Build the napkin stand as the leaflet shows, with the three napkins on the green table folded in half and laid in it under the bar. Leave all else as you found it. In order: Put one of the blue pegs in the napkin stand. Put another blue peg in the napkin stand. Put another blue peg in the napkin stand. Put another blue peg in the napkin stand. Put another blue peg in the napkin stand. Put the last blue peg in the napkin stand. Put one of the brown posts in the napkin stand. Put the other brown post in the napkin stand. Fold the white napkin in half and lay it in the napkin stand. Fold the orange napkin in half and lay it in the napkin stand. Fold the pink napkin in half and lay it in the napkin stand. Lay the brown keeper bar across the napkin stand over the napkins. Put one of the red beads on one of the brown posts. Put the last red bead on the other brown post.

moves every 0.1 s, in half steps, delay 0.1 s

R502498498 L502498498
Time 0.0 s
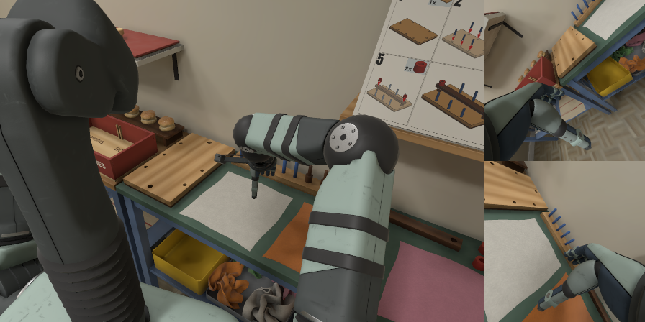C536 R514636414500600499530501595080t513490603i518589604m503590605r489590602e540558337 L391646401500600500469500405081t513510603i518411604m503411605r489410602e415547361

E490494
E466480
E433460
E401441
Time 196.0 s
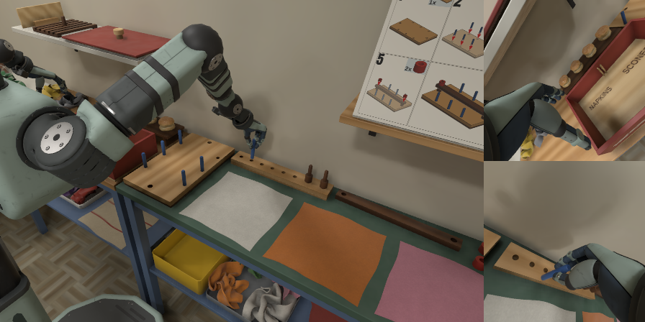C536 R509646477500600500579500561002t513532604i521548606m506546605r492536547e479548413 L339621515500600500445500417081t513510603i518411604m503411605r489410602e350522469

R441498520500478500500
R441498520500480500500
R442498519500480500500
R445498519501480501500
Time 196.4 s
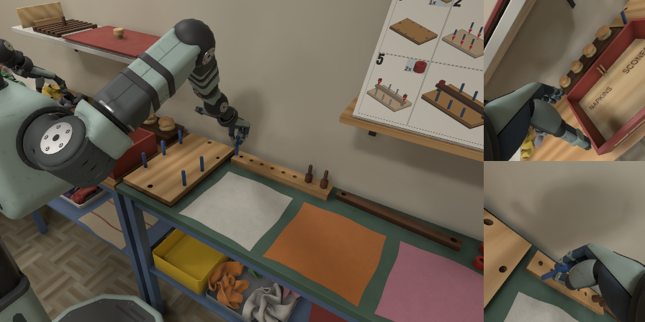C536 R496647482500600500568500573002t513532604i521548606m506546605r492536547e475547415 L339621515500600500445500417081t513510603i518411604m503411605r489410602e350522469

R449498517501482501500
R456500516500486500500
R463502512500488500500
R473506507500490500500
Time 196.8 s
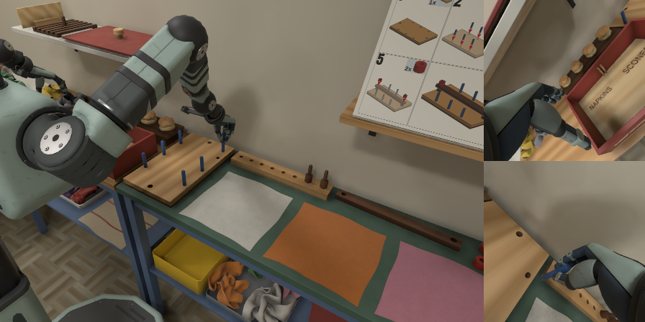C536 R485647486500600500559500581002t513532604i521548606m506546605r492536547e472546418 L338621515500600500445500417081t513510603i518411604m503411605r489410602e350522469

R483510503500494500500
R493510501
R499506499i497488495
hold
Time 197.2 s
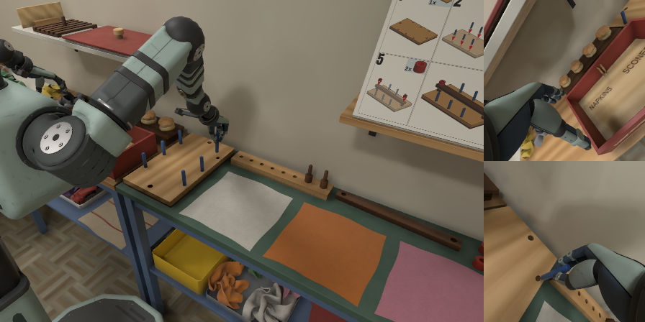C536 R482649488500600500555500583002t513532604i521548606m506546605r492536547e471548419 L338621515500600500445500417081t513510603i518411604m503411605r489410602e350522469

hold
hold
R501502499
R501506499503500500500
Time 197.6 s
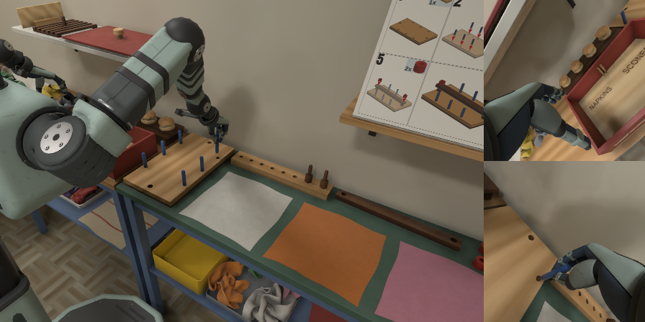C536 R482649488500600500555500583002t513532604i522548606m506546605r492536547e471548419 L338621515500600500445500417081t513510603i518411604m503411605r489410602e350522469

R501508496504500499500
R500508494504500499500
R500508497504500499500
R500508497504500499500
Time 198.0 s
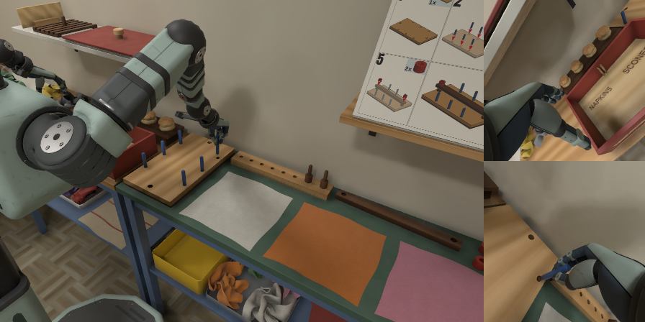C536 R482651487501600502555497583002t513532604i522548606m506546605r492536547e472549420 L338621515500600500445500417081t513510603i518411604m503411605r489410602e350522469

R500508497504500499500
R501508496t504515494i496487495
R501508496501500499500
R500508497
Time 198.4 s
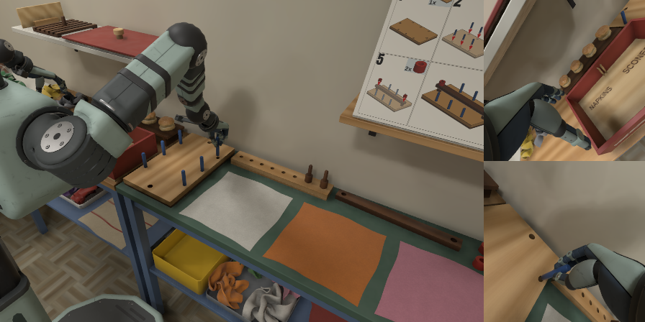C536 R482653487502600505555495583002t513532604i521548606m506546605r492536547e472551420 L338621515500600500445500417081t513510603i518411604m503411605r489410602e350522469

R499506499e507514501
R500504497e507510499
R501504496
R500502497
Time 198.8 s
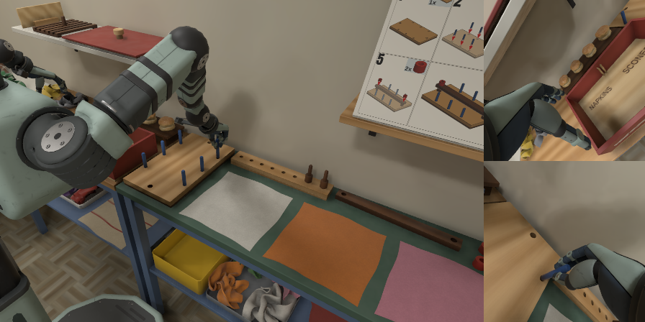C536 R482655487502600505555495583002t513532604i521548606m506546605r492536547e473552420 L338621515500600500445500417081t513510603i518411604m503411605r489410602e350522469

R500502497
R500504497
R500506497
R500506497
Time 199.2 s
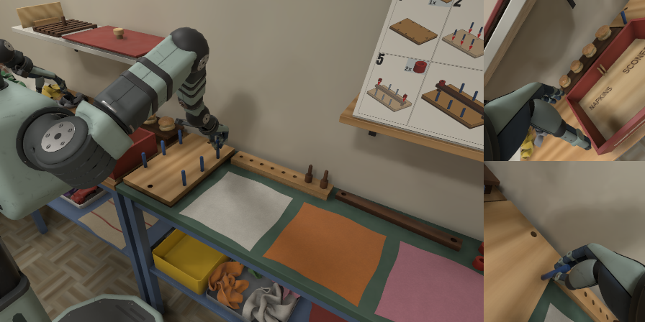C536 R482656487502600505555495583002t513532604i521548606m506546605r492536547e473553421 L338621515500600500445500417081t513510603i518411604m503411605r489410602e350522469

R501506499
R501508499
R500508497
R500508497
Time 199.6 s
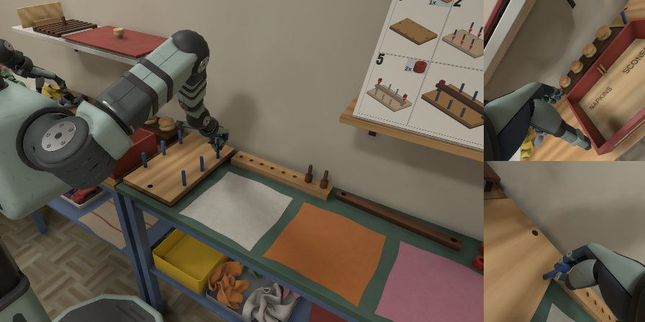C536 R482658487502600505555495583002t513532604i521548606m506546605r492536547e473555421 L338621515500600500445500417081t513510603i518411604m503411605r489410602e350522469

R500508497
R500508497t504515494i496486494m499496498
R499506499
R500504497
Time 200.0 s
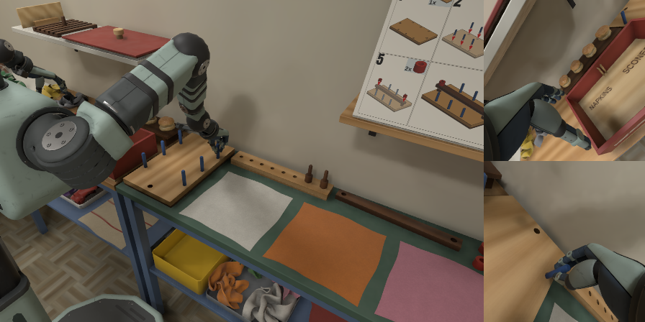C536 R482659487502600505555495583002t513532604i521548606m505546605r492536547e473556422 L338621515500600500445500417081t513510603i518411604m503411605r489410602e350522469

R500500497
hold
Rm500498499
hold
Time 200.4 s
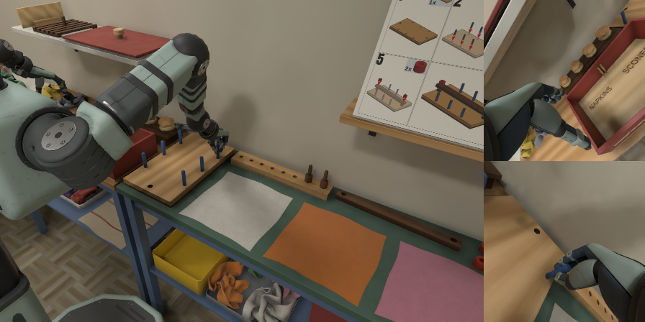C536 R482659488502600505555495583002t513532604i521548606m505545604r492536547e473556422 L338621515500600500445500417081t513510603i518411604m503411605r489410602e350522469

hold
hold
Ri496487494
Rt502507498i498494498m500499500
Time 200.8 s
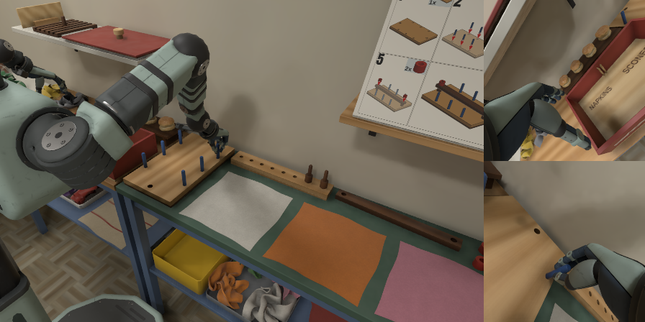C536 R482659487502600505555495583002t513532604i521548606m505546604r492536547e473556422 L338621515500600500445500417081t513510603i518411604m503411605r489410602e350522469

Rt501500500i501500500m500501500
Rt500499500i501500500
Rm500501500
Rt500499500i499500500m500501500
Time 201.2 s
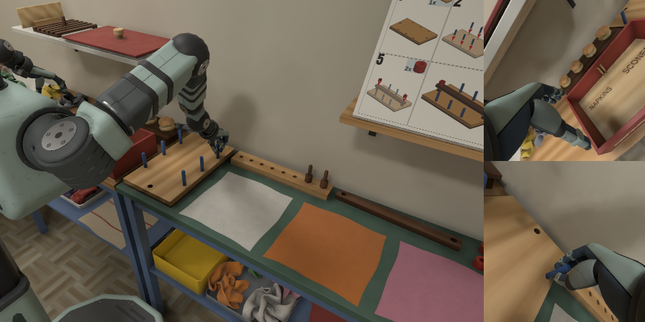C536 R482659487502600505555495583005t513530605i522550606m505546604r492536547e473556422 L338621515500600500445500417081t513510603i518411604m503411605r489410602e350522469

Rt500499500i499501500m500502500
R500498497t500495500i500506499m500507500r500500501
Rt500490499i500510498m500512500r500499504
Rt500490500i499510499m500511501
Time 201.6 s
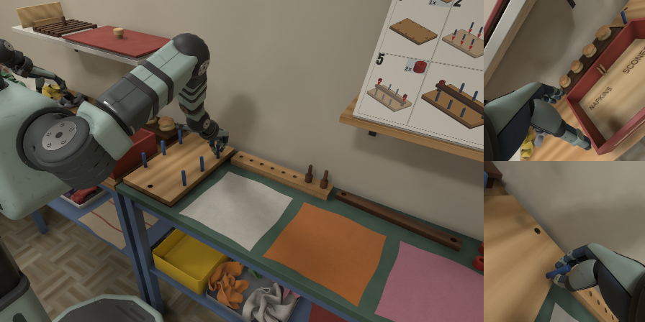C536 R482659487502600505555495583015t513526604i521554605m505553604r492536548e473556422 L338621515500600500445500417081t513510603i518411604m503411605r489410602e350522469

Ri499506500r500499504
Ri499501501r500499504
Rt500499500r500499504
Rr500499503
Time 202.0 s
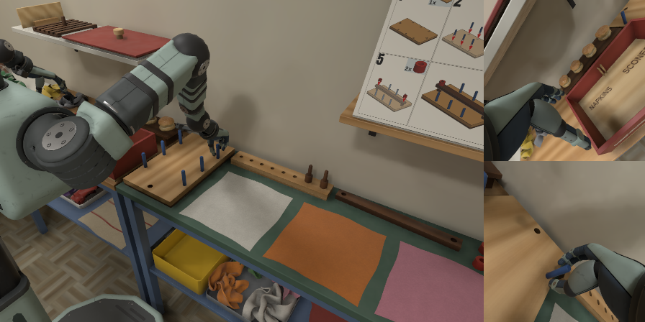C536 R482659487502600505555495583028t513519605i520560605m505560605r492534553e473556422 L338621515500600500445500417081t513510603i518411604m503411605r489410602e350522469

hold
Rr500500501
hold
R500494497
R500488497
R500480497
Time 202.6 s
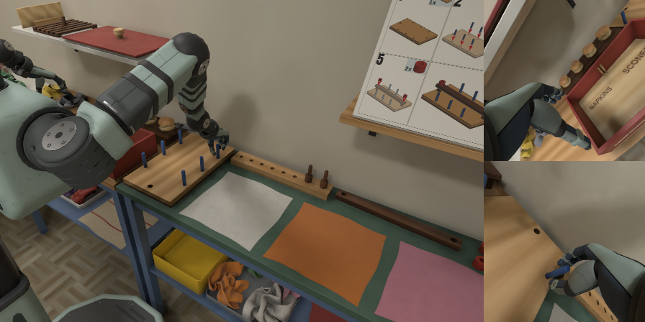C536 R482658487502600505555495583028t513519604i520559606m505560605r492534555e473555422 L338621515500600500445500417081t513510603i518411604m503411605r489410602e350522469

R500472497
R500462497
R501452496
R514454491501504501500
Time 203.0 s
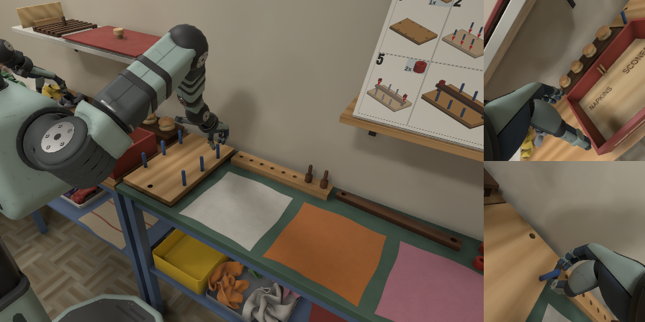C536 R482650487503600505555495583028t513519604i520559606m505560605r492534555e472549419 L338621515500600500445500417081t513510603i518411604m503411605r489410602e350522469

R535468484500510503500
R551484477499514501500
R556494474499518501500
R559498474500518500500
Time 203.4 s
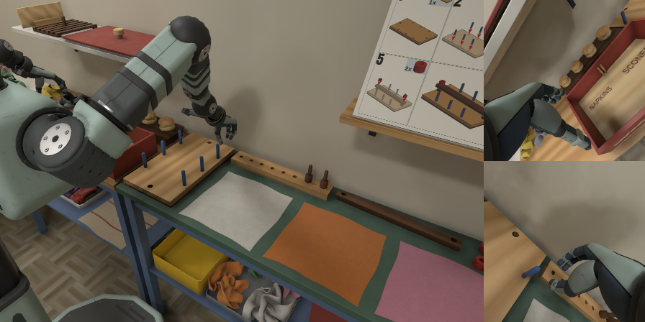C536 R492646483502600504564496577028t513519604i520559606m505560605r492534555e475546414 L339621515500600500445500417081t513510603i518411604m503411605r489410602e350522469

R559498474500518500500
R558498473499518501500
R558498473499518501500
R558500473500516500500
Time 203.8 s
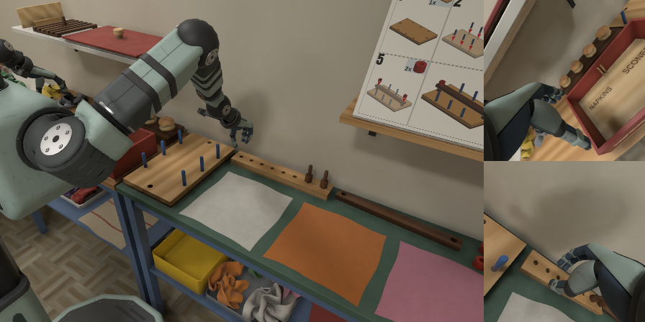C536 R505646478502600503574497568028t513519604i520559606m505560605r492534555e480547411 L338621515500600500445500417081t513510603i518411604m503411605r489410602e350522469

R556500474500516500500
R558500473499518501500
R558498473499518501500
R556498474500518500500
